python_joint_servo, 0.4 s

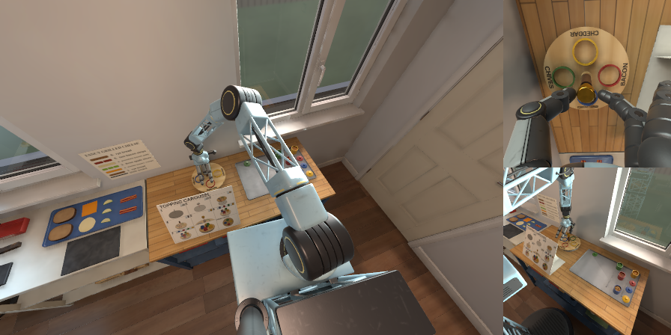R joints -9 73 28 79 -46 40 -125, 743 338 162, 0 -1 -100, -100 -2 0, 38, tips 0 -32 176, 30 121 160, 0 29 178, -30 124 157. Torso joints 829. Base. Camera 10 187 1168, 54 -13 -83, -24 -97 0
arm.servo_j([-0.157, 1.280, 0.493, 1.375, -0.805, 0.698, -2.180])
arm.gripper.move(0.038)
arm.move_thumb(0.000, -0.032, 0.176)
arm.move_index(0.030, 0.121, 0.160)
arm.move_middle(0.000, 0.029, 0.178)
arm.move_ring(-0.030, 0.124, 0.157)
torso.move(0.829)
base.move(0.000, 0.000, 0.000)

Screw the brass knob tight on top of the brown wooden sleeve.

arm.servo_j([-0.034, 1.360, 0.712, 1.376, -1.078, 0.822, -2.599])
arm.move_thumb(0.000, -0.031, 0.176)
arm.move_index(0.030, 0.125, 0.156)
arm.move_middle(0.000, 0.028, 0.178)
torso.move(0.828)
